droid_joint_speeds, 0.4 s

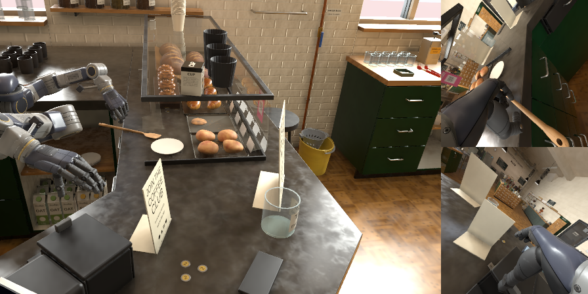R joints -6 109 61 100 -56 -99 -68, 458 -471 201, 36 -12 -93, 88 -29 38, 96, tips 15 -12 123, 21 106 124, 4 106 125, -13 107 122, -28 104 102. L joints 70 87 -69 98 104 -72 -34, 486 256 35, 17 4 -98, -51 86 -6, 15, tips 17 -26 106, 17 -68 108, 7 -44 74, -10 -40 66, -22 -39 60. Torso joints 488. Camera 645 -1258 750, 17 86 -49, 98 -17 5

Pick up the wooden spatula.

[0.00, 0.01, -0.01, -0.02, -0.01, 0.00, 0.01, 0.00, 0.000, 0.000, 0.000, 0.000, 0.000, 0.000, 0.000, 0.000, 0.000, 0.000, 0.000, 0.000, 0.000, 0.000, 0.000, 0.19, 0.28, -0.08, 0.36, -0.36, 0.17, 1.35, 0.84, 0.000, 0.000, 0.000, 0.000, 0.000, 0.000, 0.000, 0.000, 0.000, 0.000, 0.000, 0.000, 0.000, 0.000, 0.000, -0.007]
